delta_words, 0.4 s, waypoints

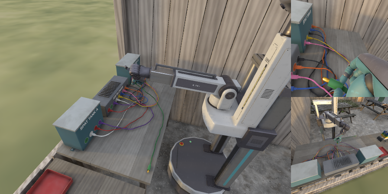R -73 675 1016, -37 91 16, 65 13 75, 0, tips 18 36 104, 19 59 104, 7 32 70, -8 28 64, -17 31 56. Base. Camera 902, 1 62 78, 100 -2 0

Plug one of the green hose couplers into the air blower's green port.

R left 85 down 52 near 61 tipnear 1 ccw 14 open 1t504524481i506477480m500500500r500500499l500500501 B500500500
